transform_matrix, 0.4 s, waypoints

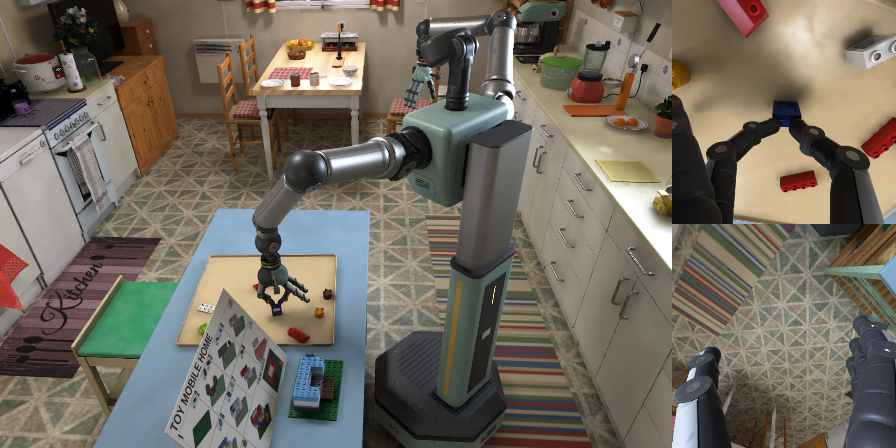R 527 -391 395, 0 0 -100, 0 100 0, 126, tips 0 -75 145, 23 74 147, 0 74 147, -23 74 147. L 236 600 62, 0 -1 -100, 50 87 0, 8, tips 0 14 144, 23 -96 135, 0 -12 145, -23 -96 134. Base. Camera -769 1164 1112, 64 -52 -56, -65 -76 -3
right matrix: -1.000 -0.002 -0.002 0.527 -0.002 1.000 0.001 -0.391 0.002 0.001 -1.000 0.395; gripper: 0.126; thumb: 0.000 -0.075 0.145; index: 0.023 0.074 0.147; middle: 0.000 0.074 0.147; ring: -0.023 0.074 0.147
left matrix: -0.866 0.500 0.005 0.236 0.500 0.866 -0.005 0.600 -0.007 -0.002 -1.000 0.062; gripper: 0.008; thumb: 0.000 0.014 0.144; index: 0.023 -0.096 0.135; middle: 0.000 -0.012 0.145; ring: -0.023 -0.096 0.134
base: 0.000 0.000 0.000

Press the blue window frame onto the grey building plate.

right matrix: -1.000 -0.002 -0.003 0.528 -0.002 1.000 0.001 -0.390 0.003 0.001 -1.000 0.395
left matrix: -0.866 0.500 0.005 0.235 0.500 0.866 -0.005 0.601 -0.007 -0.002 -1.000 0.067; gripper: 0.000; thumb: 0.000 0.006 0.141; index: 0.023 -0.090 0.139; middle: 0.000 0.002 0.140; ring: -0.023 -0.089 0.140
